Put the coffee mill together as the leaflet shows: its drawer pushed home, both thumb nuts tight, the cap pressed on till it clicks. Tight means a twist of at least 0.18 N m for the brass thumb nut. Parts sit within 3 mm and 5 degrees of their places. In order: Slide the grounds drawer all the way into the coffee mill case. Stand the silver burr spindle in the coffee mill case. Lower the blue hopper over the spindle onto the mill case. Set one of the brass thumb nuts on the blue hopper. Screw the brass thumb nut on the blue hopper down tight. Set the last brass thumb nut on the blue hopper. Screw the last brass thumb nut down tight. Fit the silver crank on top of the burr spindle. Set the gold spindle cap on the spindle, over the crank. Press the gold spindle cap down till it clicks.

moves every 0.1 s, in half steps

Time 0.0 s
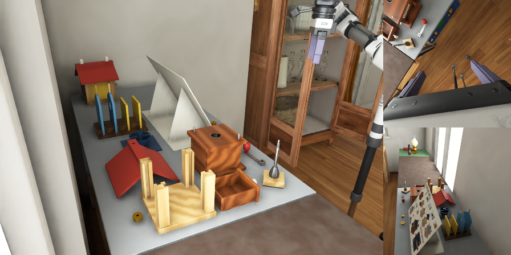C525 R598555496493600496522505597110e646528571

R500500500500500500460
R493512495502496504460
R481528488507492507460
R463556473507484513500
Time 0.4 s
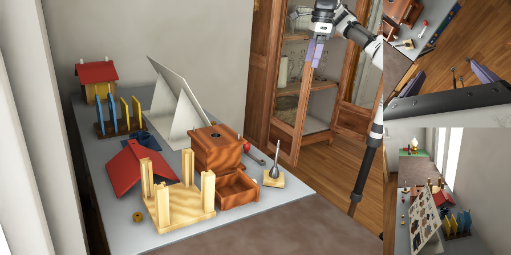C525 R596559495490599499518503598105e644528571

R448580460504474518500
R437600449500468522460
R431608444500466524460
R428612440500464522471
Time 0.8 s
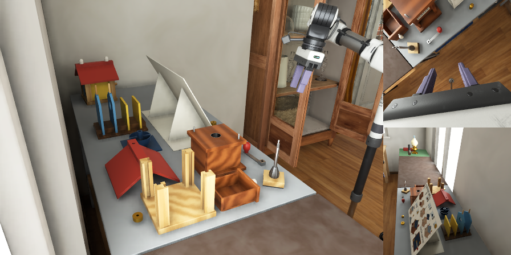C525 R583579484476597496495503600048e634536569

R428614440498462520500
R428616440498462520500
R428616440498464518500e445576473
R433608442499466514500
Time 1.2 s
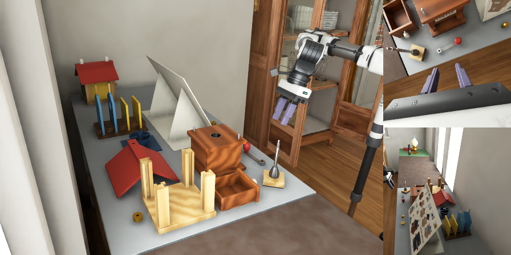C525 R568603471467593487469502595040e622550564

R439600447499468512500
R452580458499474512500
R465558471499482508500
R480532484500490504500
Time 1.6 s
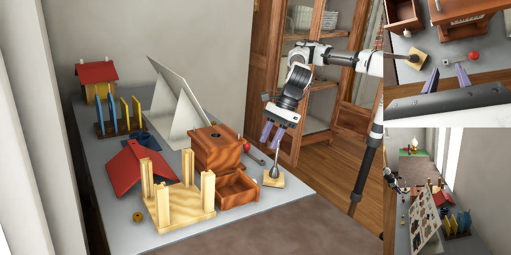C525 R559618463464591481454500589040e615560559

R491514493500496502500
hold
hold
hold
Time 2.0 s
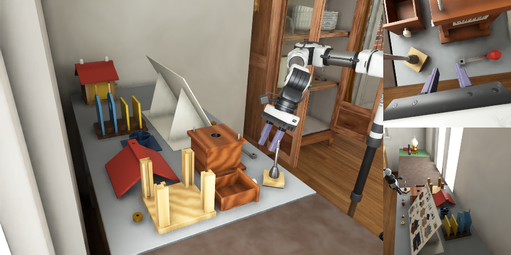C525 R559618463463591481453500588040e614561558

hold
R488498523
R478498546500502500500
R473498557498504500500
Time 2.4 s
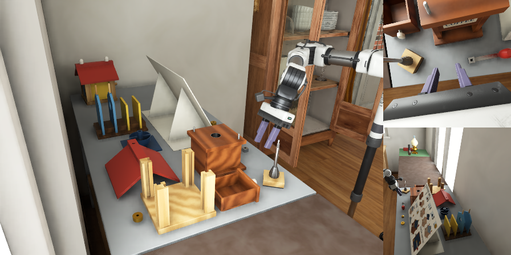C525 R556618469463591481454500589040e616561560

R478498546498504500500
R486500527
hold
hold
hold
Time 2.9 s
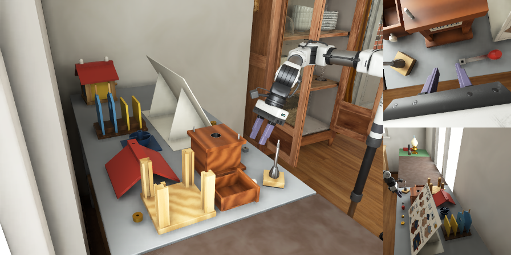C525 R553618474463591481455500589040e620562563

R499490490506490501503
R496478480514476505500
R495464470523462506500
R495458464527452508500
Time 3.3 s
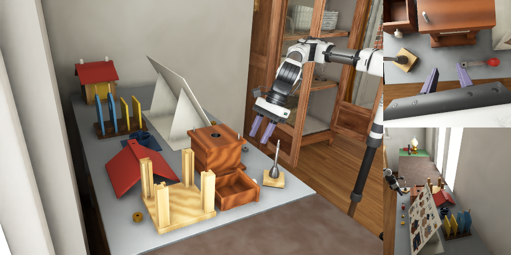C525 R553614470463591483442491581043e616556560

R492454459529442509500
R492454457531438509500
R492460457533436509500
R494466460533436509500
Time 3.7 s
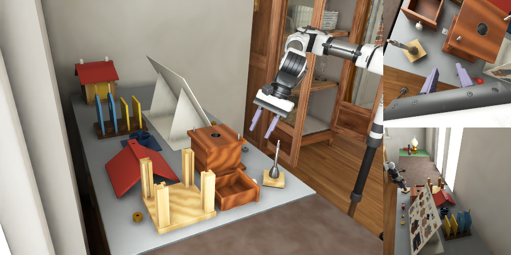C525 R552605462463592488416472546043e609545551

R495474462531436509500
R495480466531436507500
R493490470531436507500
R495496472531436505500
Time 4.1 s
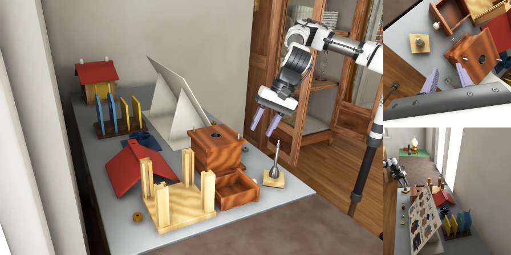C525 R550601454462592492408462496043e604539544

R495500472531436505500
R495500470530434503500
R495500470532434501500
R495500470532436501500
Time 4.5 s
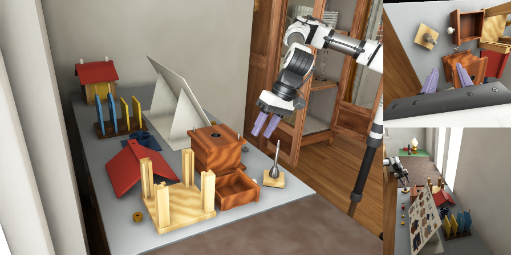C525 R549601448463593495422466447043e601535536

R495500468532436499500
R495500466534436499500
R495500466534436499500
R495500466534438497500
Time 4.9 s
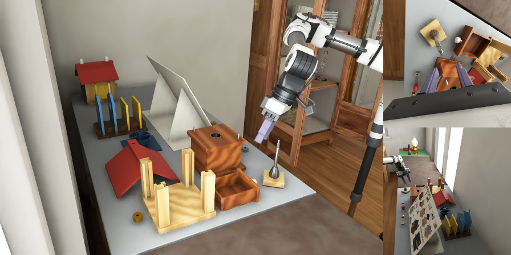C525 R549601442465594501455484412043e597532526

R493500465536438497500
R493504465536438497500
R495510462536438497500
R495518464536438495500
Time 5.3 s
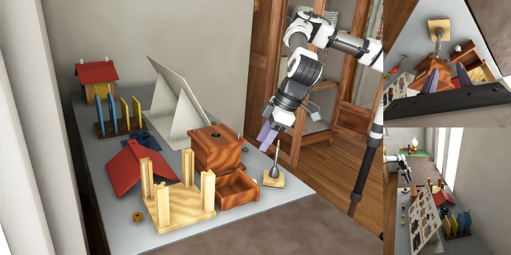C525 R547602434465593509497509400043e593531514

R493532465534442495500
R493546466532450495500
R495548472524464496500
R498540480518476496500
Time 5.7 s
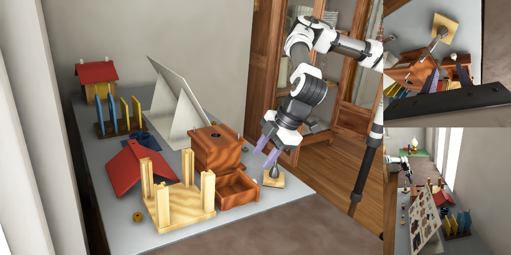C525 R546610427464592517533529410043e590534502

R497524490508488497500
hold
R500500500500500500500
hold
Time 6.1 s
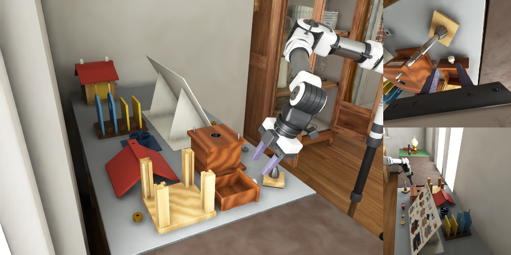C525 R546613426464592518538532413043e589536500

R500504500
R494524497500498500500
R489546493500496500500
R486558495
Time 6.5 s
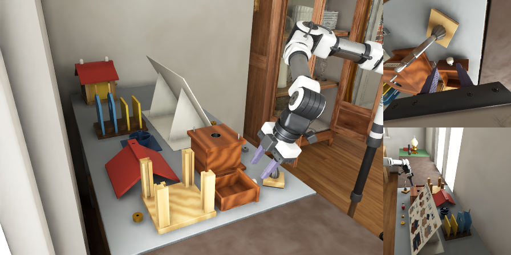C525 R545618426464591518539533414043e588538499

R486556501
R488546505
R492536505
R494520503
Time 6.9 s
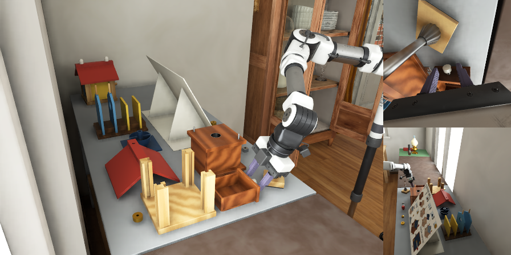C525 R542628426464591518539532414043e587544498

R498508502
hold
hold
R500498500500500500460
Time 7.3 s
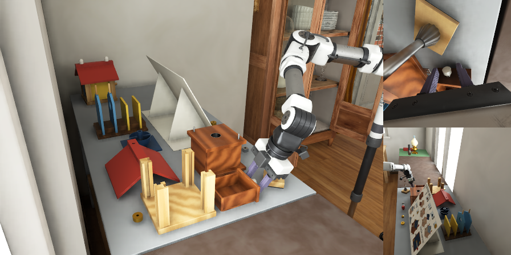C525 R542629426464591518539532414043e587544498

R500498500500500500460
R500500500500500500460
hold
R500500500500500500464
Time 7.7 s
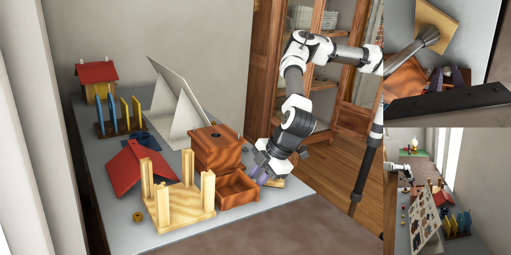C525 R542629426464591518539532414020e587544498

hold
R500496500
R500478498
R500458498
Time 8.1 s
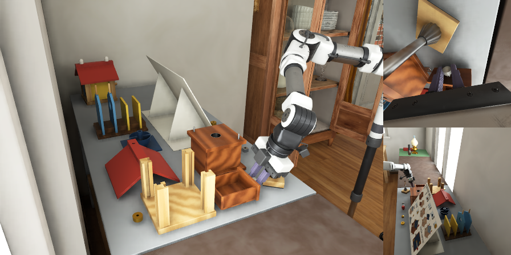C525 R542626426464591518539532414020e587543498

R500450500
R500456502
R500472500
R500490500
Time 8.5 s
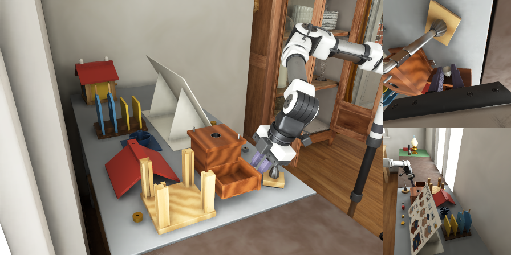C525 R542619426464592518539532414020e588539499

hold
hold
R503480506
R505456514
R510428523e513466533
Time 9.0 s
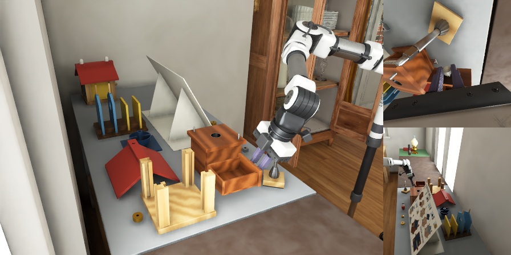C525 R543615428464591518539533414020e589536500

R513410529e518460541
R511392535e519468551
R505384538e514484549
R480398540e510498541
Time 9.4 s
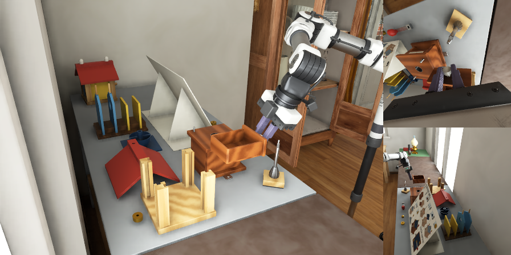C525 R545594434463591518539532414020e592530510

R454422542e506498524
R445460555e509498529
R452490567
R467514559
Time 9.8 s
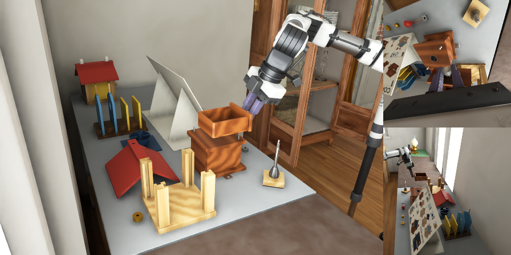C525 R535583445464592518539532414020e594530517

R481522538
R493516517
R499506506
hold
